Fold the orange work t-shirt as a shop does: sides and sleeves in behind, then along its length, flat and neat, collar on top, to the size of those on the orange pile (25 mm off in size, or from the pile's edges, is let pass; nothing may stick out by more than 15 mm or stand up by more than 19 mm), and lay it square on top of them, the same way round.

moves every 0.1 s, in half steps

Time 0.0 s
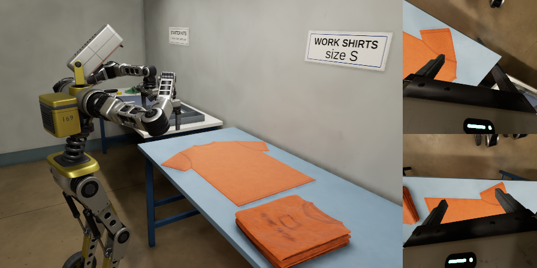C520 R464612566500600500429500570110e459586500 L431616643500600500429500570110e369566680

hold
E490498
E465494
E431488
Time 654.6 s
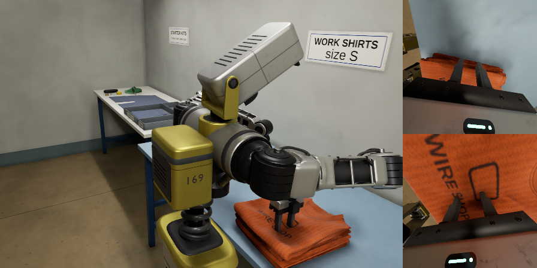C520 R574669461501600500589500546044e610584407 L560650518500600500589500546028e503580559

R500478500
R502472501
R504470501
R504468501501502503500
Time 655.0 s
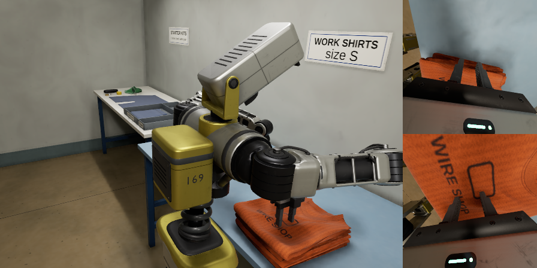C520 R574662462500600500589500546044e610580406 L560650518500600500589500546028e503580559

R506470502
R515470506500500500500
R523470511
R535470516
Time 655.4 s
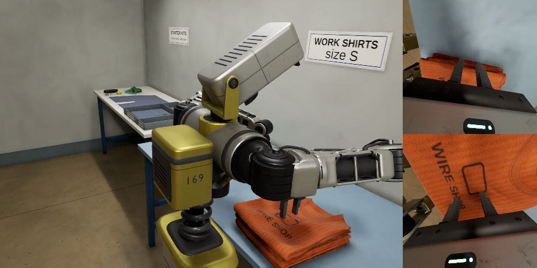C520 R578656463500600500589500546044e611576404 L560650518500600500589500546028e503580559

R543472517
R546476520
R546480520
R547486518
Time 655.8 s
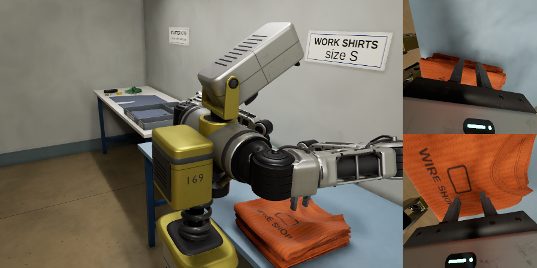C520 R588650467500600500589500546044e611574402 L560650518500600500589500546028e503580559

R547492518
R547494518
R547496518
R548496519
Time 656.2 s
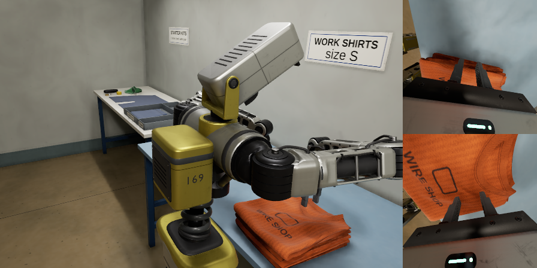C520 R599649471499600500589500546044e611574403 L560650518500600500589500546028e503580559

R545498518
R528500511
hold
hold
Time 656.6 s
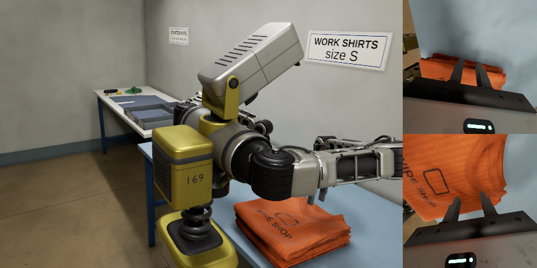C520 R604649473499600500589500546044e611575404 L560650518500600500589500546028e503580559

hold
R515502500501500498492 L525502497501500498509
R530506499501500496500 L548502493501500496500
R536508497501500496500 L558502490501500496500
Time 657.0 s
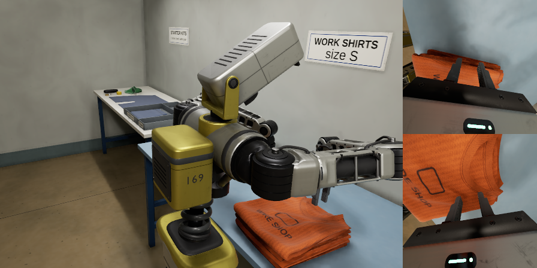C520 R608650473501600501589498546036e611575403 L567651517502600501589498546037e507581558

R533508498501500496500 L556504490501500496500
R530508499502500494500 L553506491502500494500
R529508498502500494500e501498498 L550506494504500495500
R529508496502500494500e501496498 L550506494504500495500
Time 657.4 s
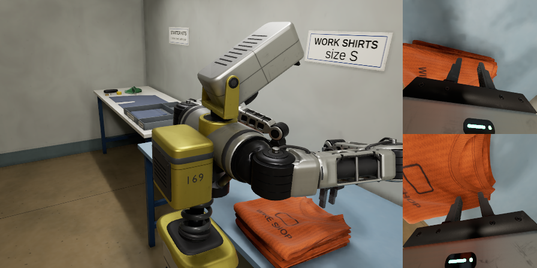C520 R614651473505600502589495546036e611575403 L578652515504600503589495546037e517582554

R529508498 L548506493
R527510498503500497500 L545508494501500496500
R526508499 L543508495
R524510499501500498500 L538508496
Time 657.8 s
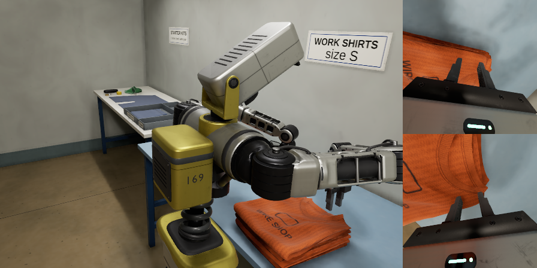C520 R620654472507600504589492545036e611576402 L588654513506600504589493546037e525583550

R523510501 L538510496
R522510498 L538512496
R522510498 L538514496
R522512500 L536514497
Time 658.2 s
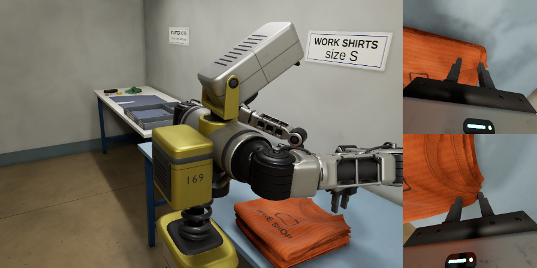C520 R625656472507600504589492546036e611578402 L597656513506600504589493546037e531585546

R519512501 L533514498
R517512500 L531516497
R518510498 L529516496e520504482
L518510498e510498491
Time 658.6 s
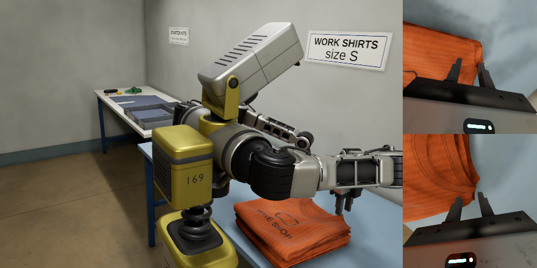C520 R629658472507600504589492546036e611580403 L603660512506600504589493546037e537587542

R502502501
hold
R500500500
hold
R501506498 L502504501
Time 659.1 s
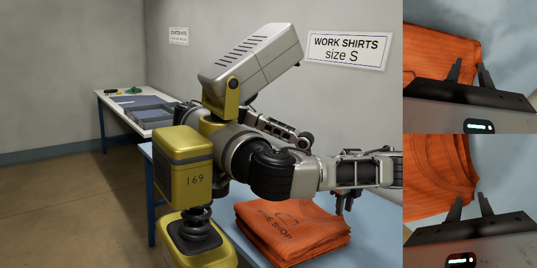C520 R629658472507600504589492546036e611580403 L603660512506600504589492546037e537587541

R499512497 L502510501
R500518496 L503514499
R500520494 L502516501
R500520494 L502518501501500498500
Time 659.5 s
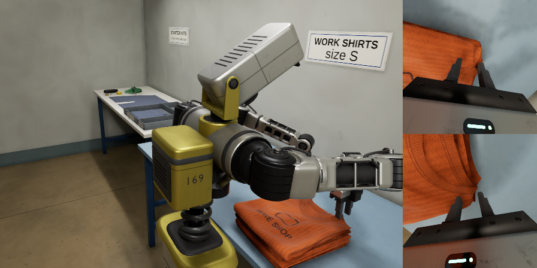C520 R629662471507600504589492546036e611582403 L604662512507600504589492546037e538588540

R500520494 L502520501
R500522494 L503520499
R500520494 L503518499
R500518494 L502514501
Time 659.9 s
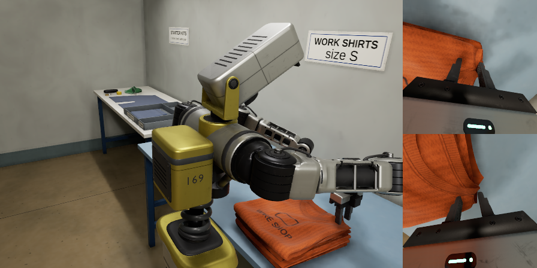C520 R629666470507600504589492546036e611585402 L604667512507600504589492546037e538591540

R500514496 L500512500
hold
R501504498
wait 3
L502502501
R501504498 L502504501
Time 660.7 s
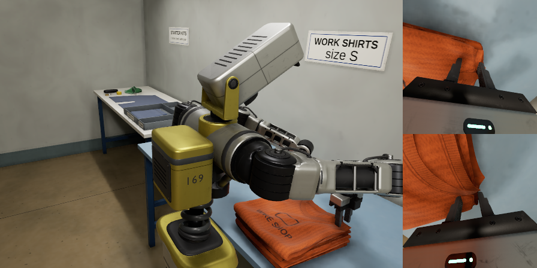C520 R629668469507600504589492545036e611585402 L604668512507600504589492546037e538592539

hold
R501506498 L500504500
L502506501
hold
R501506498
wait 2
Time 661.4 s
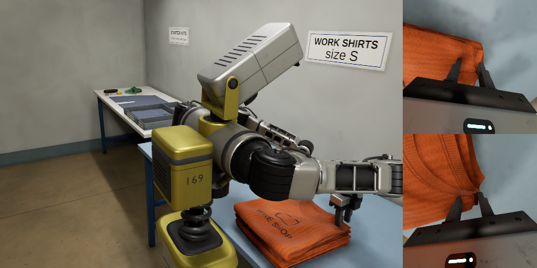C520 R629668469507600504589492545036e611586402 L604668512507600504589492546037e538592539

L500506500
hold
R501508498
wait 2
R501506498498500499497 L502506501498500499497
L500506500
R497506497 L498506499500500500497
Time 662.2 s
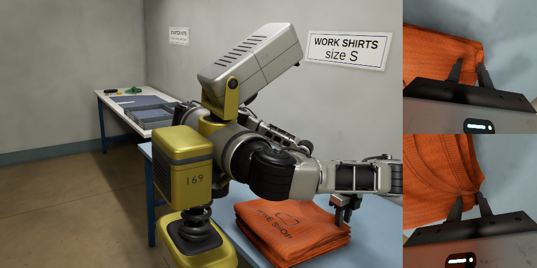C520 R629668469507600503589492545033e611586402 L604668512507600503589492545034e538592539

R497506497500498500497 L498506499
R497508497 L496506499501500498497
R497506497500500500497
R495506496 L496506499500500500497
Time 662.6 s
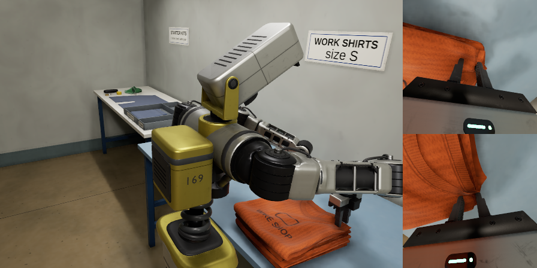C520 R628668469507600504589492546027e611586402 L604668511508600503589492545029e538592540

R495508496500500500497 L494506498
R495508496 L494506498500500500497
R495506496500500500497 L494506498
R495508496 L494506498500498500497
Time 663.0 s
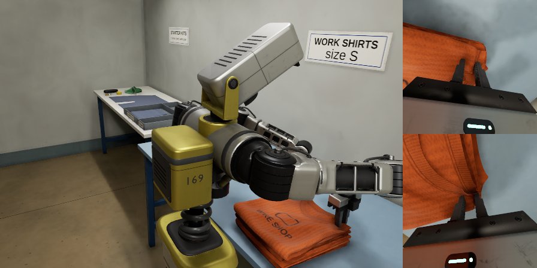C520 R627668468507600504589492546021e611585401 L603668511508600503589492545022e537592540

R495508496498500499497 L493506497
R493508495 L493508497500500500497
R493508495500500500497 L493508497
R493508495 L494506498499500502497
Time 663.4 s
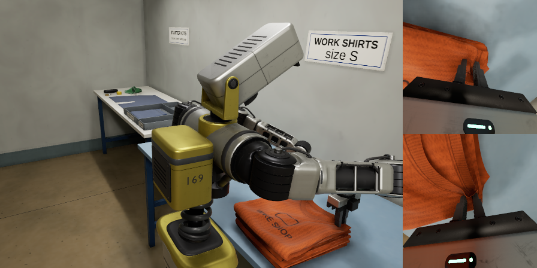C520 R626668468507600504589492545015e611585401 L602669511508600504588491546016e537592541

R493508495499500502497 L494506498
R495508496 L496506499500500500497
R497506497498500499497
L498506499500500500497
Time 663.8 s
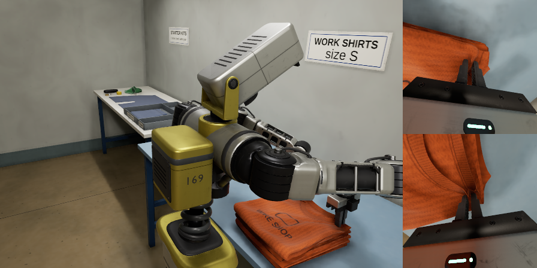C520 R626668468507600504589492545008e611585400 L601669510508600504589491546010e536592541

R499508497500498500497
L498506499499500502497
hold
hold
